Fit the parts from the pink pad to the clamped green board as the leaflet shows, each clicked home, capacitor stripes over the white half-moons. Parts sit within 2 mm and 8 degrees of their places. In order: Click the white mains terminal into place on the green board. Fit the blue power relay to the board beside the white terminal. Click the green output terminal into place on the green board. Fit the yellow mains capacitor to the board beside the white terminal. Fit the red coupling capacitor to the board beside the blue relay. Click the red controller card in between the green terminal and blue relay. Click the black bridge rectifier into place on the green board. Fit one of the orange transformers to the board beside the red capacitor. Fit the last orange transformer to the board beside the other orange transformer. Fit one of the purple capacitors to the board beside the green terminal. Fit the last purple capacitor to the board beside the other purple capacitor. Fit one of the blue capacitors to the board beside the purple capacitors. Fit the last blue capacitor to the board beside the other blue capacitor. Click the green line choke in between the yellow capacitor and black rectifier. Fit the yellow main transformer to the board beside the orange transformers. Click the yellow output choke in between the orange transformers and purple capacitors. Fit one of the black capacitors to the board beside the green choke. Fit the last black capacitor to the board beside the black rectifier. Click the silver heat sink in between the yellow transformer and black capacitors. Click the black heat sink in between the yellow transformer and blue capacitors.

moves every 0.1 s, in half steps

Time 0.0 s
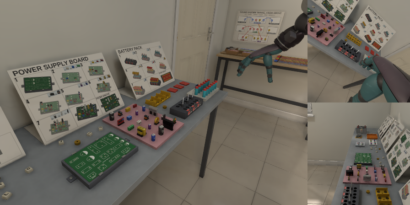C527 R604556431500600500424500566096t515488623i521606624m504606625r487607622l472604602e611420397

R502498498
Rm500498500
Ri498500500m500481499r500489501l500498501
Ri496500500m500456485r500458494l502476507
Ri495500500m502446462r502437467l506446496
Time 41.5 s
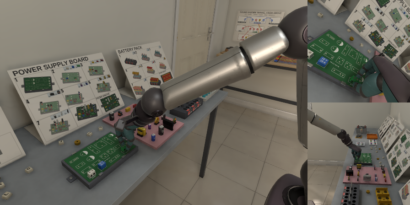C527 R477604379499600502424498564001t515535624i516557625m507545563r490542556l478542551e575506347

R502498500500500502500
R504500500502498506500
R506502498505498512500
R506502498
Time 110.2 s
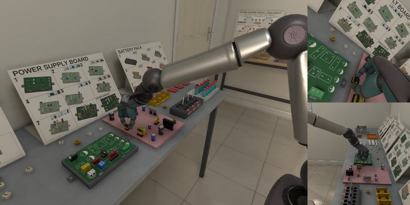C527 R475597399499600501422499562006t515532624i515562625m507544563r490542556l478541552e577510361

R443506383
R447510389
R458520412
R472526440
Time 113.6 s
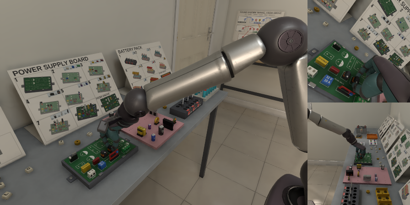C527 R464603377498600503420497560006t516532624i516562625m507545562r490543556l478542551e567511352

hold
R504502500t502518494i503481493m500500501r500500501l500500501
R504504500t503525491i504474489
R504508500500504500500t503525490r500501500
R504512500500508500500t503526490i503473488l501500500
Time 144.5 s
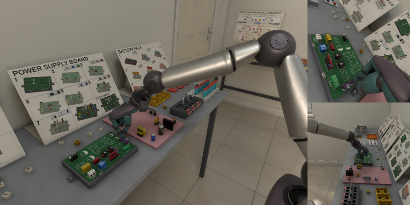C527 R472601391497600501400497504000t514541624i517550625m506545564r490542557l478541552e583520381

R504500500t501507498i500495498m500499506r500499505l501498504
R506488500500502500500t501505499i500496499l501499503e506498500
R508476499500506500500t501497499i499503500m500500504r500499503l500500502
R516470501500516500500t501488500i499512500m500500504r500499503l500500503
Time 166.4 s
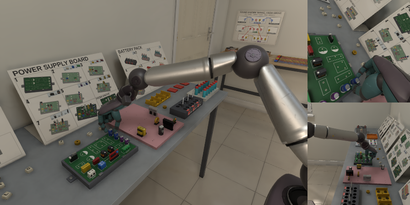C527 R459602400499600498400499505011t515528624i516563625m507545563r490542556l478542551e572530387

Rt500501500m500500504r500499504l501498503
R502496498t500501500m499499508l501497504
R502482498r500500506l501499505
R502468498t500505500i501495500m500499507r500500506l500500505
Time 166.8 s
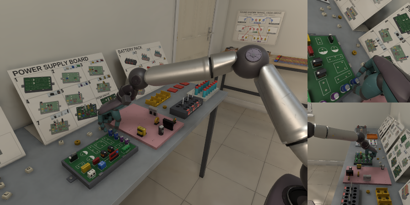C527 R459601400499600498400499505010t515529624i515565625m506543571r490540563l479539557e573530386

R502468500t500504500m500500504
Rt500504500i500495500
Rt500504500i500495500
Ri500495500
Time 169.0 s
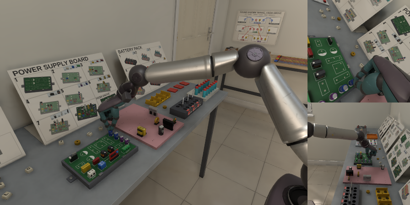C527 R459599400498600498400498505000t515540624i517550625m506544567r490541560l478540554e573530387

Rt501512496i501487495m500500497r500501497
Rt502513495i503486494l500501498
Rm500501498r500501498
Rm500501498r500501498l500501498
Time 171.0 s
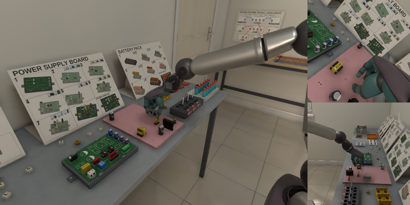C527 R504595418499600500410500544008t515530624i515563625m506543574r490540566l479540559e602510373

R630512552500534498500
R623518548500532498500
R599526538502524498500
R570532526502518500500
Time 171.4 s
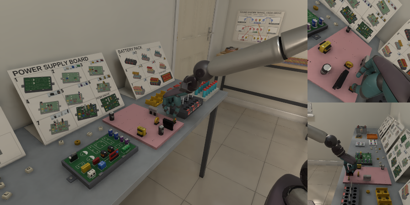C527 R522598425500600500419500558008t515530624i515563625m506543574r490540566l479540559e610506366

R539526514
hold
hold
hold
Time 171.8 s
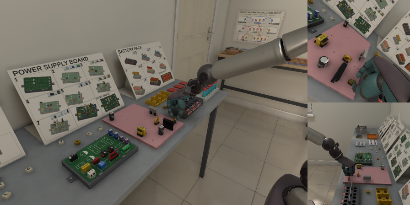C527 R525601427500600500421500561008t515530624i515563625m506543574r490540566l479540559e611506365

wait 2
R502510500
R502522500
R502532500498500500500
R502532498
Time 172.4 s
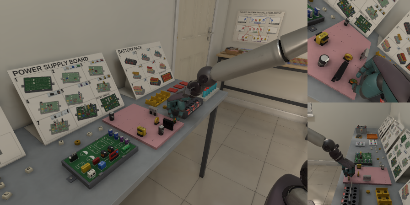C527 R525603427500600500420500561008t515530624i515563625m506543574r490540566l479540559e610507367

R502524498
hold
hold
Rt500505500i500496500
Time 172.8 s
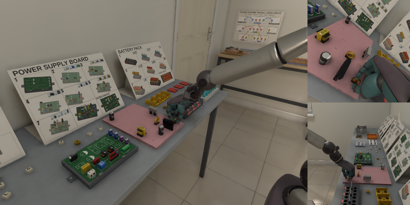C527 R525606427500600499421500561008t515530624i515563625m506543574r490540566l479540559e609507368

hold
Rt500505500i500496500
Rt500505500i500496500
Rt500505500i500496500
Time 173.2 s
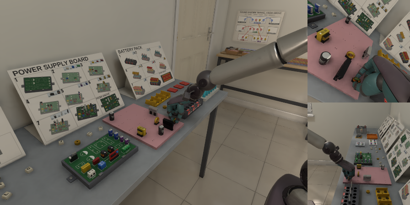C527 R525606427500600499421500561000t515536625i516559625m506543574r490540566l479540559e609507368

Rt500501500
Rt501505498i501496498m500500499
Rt501510496i501491496m500500497r500500498l500500498
R502496500t501514495i502488496r500500497
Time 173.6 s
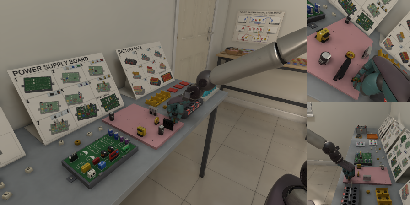C527 R525606427500600499421500561000t515538624i516557625m506543573r490540565l479540558e609507368

R500480500t501512496m500500497l500500497
R498458496m500500497r500500497
R481434483m500500497r500500497l501501498
R460422464500502500500m500500497r500500497l501501498
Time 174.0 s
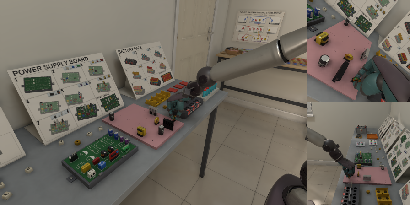C527 R525602426500600499421500561000t515538624i516557625m507544569r490540561l479540555e610506366

R434432444
R413450427m500500497r500500497l500500498
R401472418e446490473
R394486412502502500500t502512496m500500497r500501498l500500498e441494482
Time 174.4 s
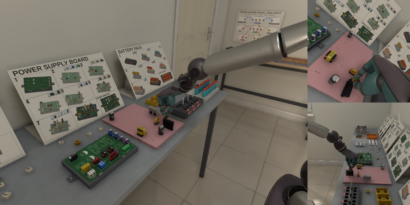C527 R512593417500600499421500561000t515538624i516557625m507544566r491540558l479541553e604503359

R392494411
R392496411502502502500
R392496411m500501498r499501499l500501499
R394496408
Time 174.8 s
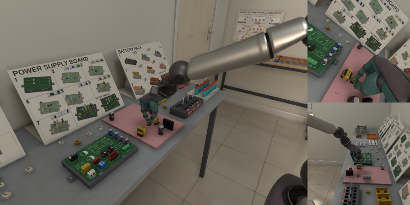C527 R495592403500600500422500562000t515538624i516557625m507544564r490541557l479541551e594504357

R394498410
R392498411500502502500r500502499
R392498411
R392498409e420528495
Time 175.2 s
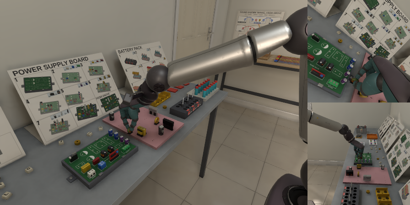C527 R478592389499600500422500563000t515538624i516557625m507545563r490543556l478542551e582506356

R392498409502502502500e417532493
R394498410
R394500410
R394504412
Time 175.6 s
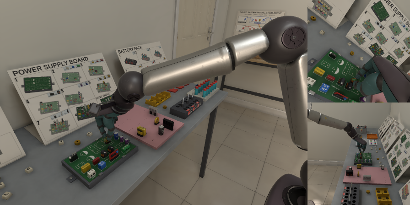C527 R460592374499600501423499563000t515538624i516557625m507545563r490543556l478542551e568511355

R401520416
R409536424
R434550444500502502500
R462552466
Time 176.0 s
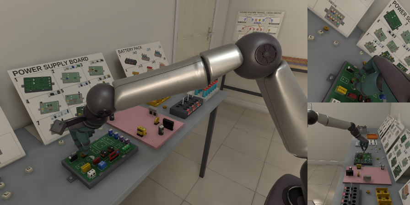C527 R445597362499600501423499564000t515538624i516557625m507545563r490543556l478542551e554519351

R485540483
hold
hold
hold
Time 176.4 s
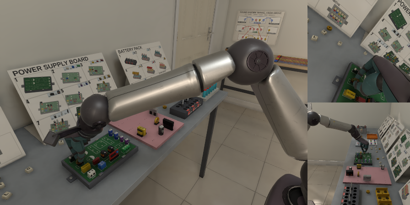C527 R443601360498600501423498564000t514538624i516557625m507545563r490543556l478542551e551521350

hold
R502500500
R502496500
R506496496502502508500
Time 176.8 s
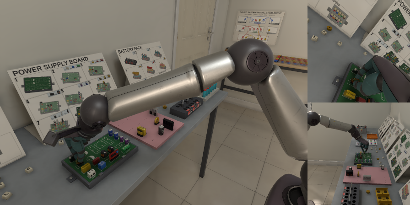C527 R443601360498600501423498564000t514538624i516557625m507545563r490543556l478542551e551521350

R508496494505504514500
R509496491
R508496496502502508500
hold
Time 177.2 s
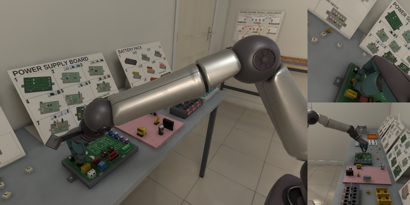C527 R443601359493600503425492565000t515538624i516557626m507545563r490543556l478542551e553519347

hold
hold
hold
R502500502500500502500t503511496i502488495
R504502504502500502500
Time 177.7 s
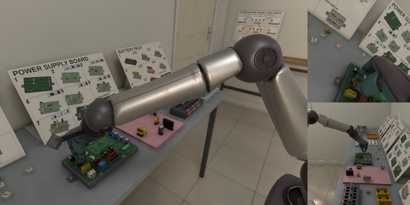C527 R443601359492600504425492565000t515538624i516557625m507545563r490543556l478542551e553519347

hold
R502502502
R502502500
R502504500
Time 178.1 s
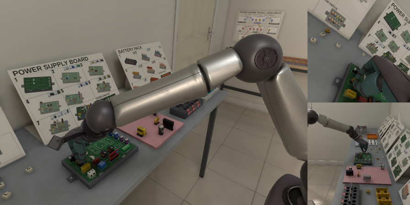C527 R444601360491600504425491565000t516538624i516557625m507545563r490543556l478542551e553519347

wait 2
R502500500
R502496500
R502496502498496496500e499506518
R502496502496492492500
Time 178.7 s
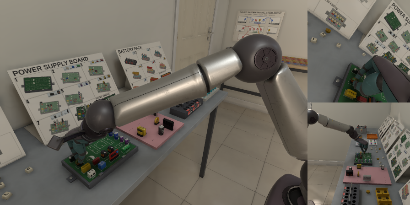C527 R444601360492600504424492565000t516538624i516557625m507545563r490543556l478542551e553519347

R502496502496492494500
R502496502496494496500
hold
hold
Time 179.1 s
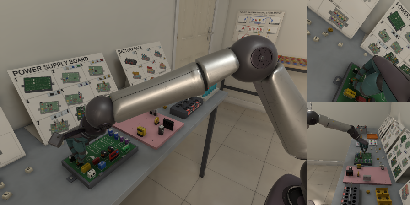C527 R444601360495600502422495562000t516538624i516557625m507545563r490543556l478542551e553520350

hold
hold
R502498500502498500500
R502500500502496498500
hold
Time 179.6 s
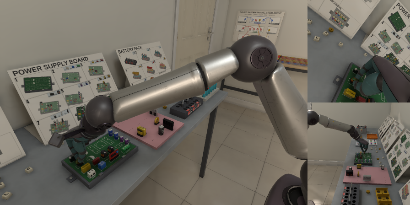C527 R444601360495600502421495561000t516538624i516557625m507545563r490543556l478542551e553520350

R502502502
R502504502
hold
R504502500t501511497
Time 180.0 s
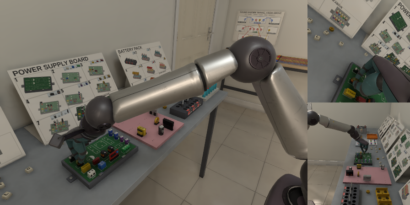C527 R444602360496600502421495561000t516538624i516557625m507545563r490543556l478542551e553520351

hold
hold
hold
R502500500t501509497i502491497
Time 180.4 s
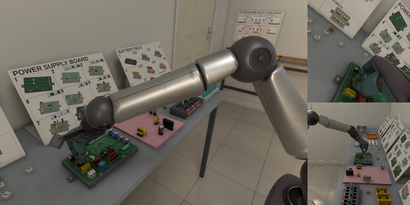C527 R444602360496600502421495561000t516538624i516557625m507545563r490543556l478542551e553520351

Rt500503499i500497499
Rt500499500i500501500
Rt500497500i499503500
Rt500497500
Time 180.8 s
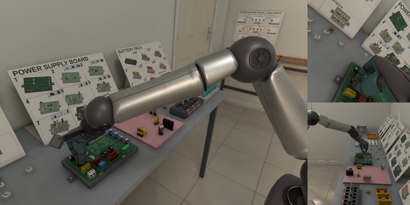C527 R444602360496600502421495561002t515536624i516559625m507545563r490543556l478542551e553520351

hold
Rt500497500m500500502r500499502l500499501
Rm500497504r500497503l501497503
R502494500i500501500m500499507r500499505l500498505
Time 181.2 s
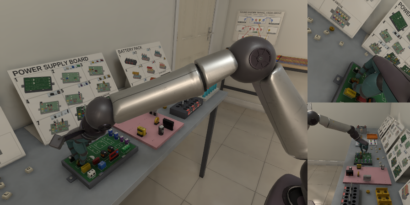C527 R444602360496600502421495561004t515532624i516561625m507543566r490541558l479539553e553520351

R502482500m500500504r500499503
R502468500m500500503r500500502l500500502
R502470502m500500502r500500502l501500502
R500480504r500500502
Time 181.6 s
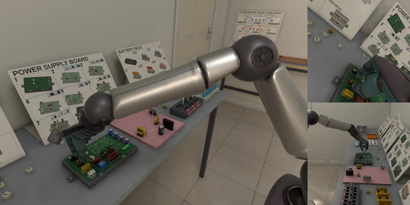C527 R444598360496600502421495561005t515532624i516561625m507543570r490541562l479539557e554519351

Rm499500502r500500502l500500502
Rm499500502r500500502l500500502
Rm500500502r500500502
Rt500505500i500496500m500501503r500499502l500500502
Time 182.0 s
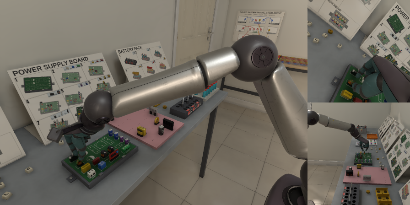C527 R443598361496600502421495561005t515532624i516561625m506543572r490541565l479539559e554520351

hold
Rt500505500i501496500
Rt500505500i501496500
Ri500496500
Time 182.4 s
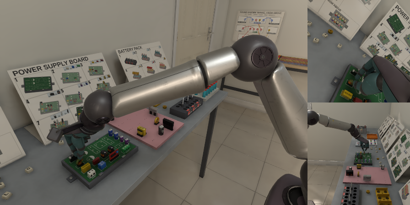C527 R443598361496600502421495561000t515539624i517556625m506544574r490540566l478539560e554520351

Rt500505500i500496500
Ri500495500
R504504500t500505499i501496499m500500499l501500499
R504508500t501510496i502490496m500500497r500501498l501500497
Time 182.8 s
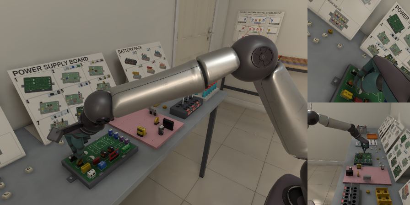C527 R443598361496600502421495561000t515541625i517553626m506544574r490540566l479539559e554520351

R504512500t500506498i501495498r500500497
R504512500m500500497r500500497l500500497
R504512500t500507498i501493498m500500497r500500497l500501498
R504514502t501512496i502488496m500500497l500501498
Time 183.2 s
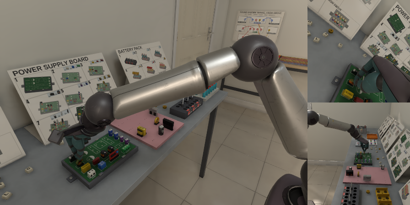C527 R443599360495600502421495561000t515543624i517554626m506544570r490540562l479540556e554520351

R504514502t501513495i502486494m500500497r500500497l500501498
R504514502m500500497l500501498
Rm500500497r500501497l500501498
R504514502m500500497l500501498
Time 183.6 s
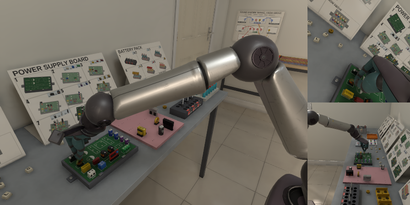C527 R443599360495600502421495561000t515544624i516553625m506544566r490541558l478541553e553520351

Rm500500497l500501498
Rm500501498r499501498l500501498
Rm500501498
R504516504
Rr500501499
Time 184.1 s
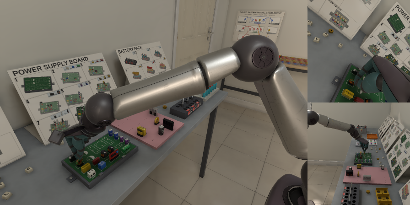C527 R443599360495600502421495561000t515544624i516554625m506545563r490542556l478542551e554520351

R504518504
hold
Rr500501500
hold
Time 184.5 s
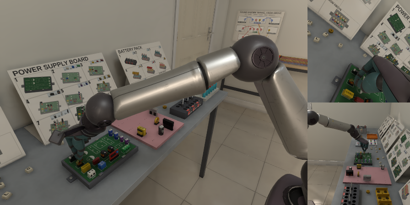C527 R444599360495600502421495561000t514544624i516554625m506545563r490543556l478542551e553520351

hold
R504506504
R504494506i503486495
R511482511t501503499i501495498m500500502r500499502l500499501
R521470521t500486501i499510500m500499506r500499504l501498505
